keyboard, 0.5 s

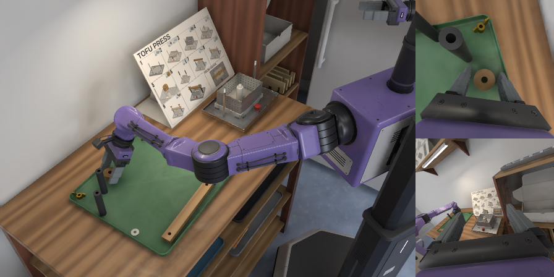R 530 677 1308, -99 7 15, 16 18 97, 94. L -316 1027 889, -39 89 -24, -52 0 86, 60. Base. Camera 1055, 0 70 71, 100 0 0

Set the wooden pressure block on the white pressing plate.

L> a1 x51
